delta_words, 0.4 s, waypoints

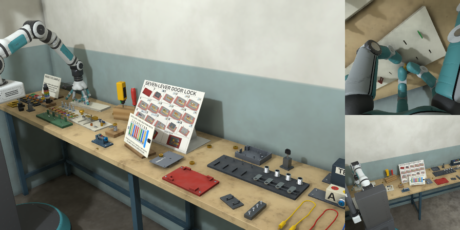R -662 732 2308, 0 100 0, 60 0 80, 15, tips 0 -16 132, 112 -36 130, 9 13 132, -9 13 132, -110 -36 132. Base. Camera 750, -2 35 94, 100 5 0

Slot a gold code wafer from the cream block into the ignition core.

R up 3 close 4t500503499i497501503m498498499r501499499l501500501 B500500500
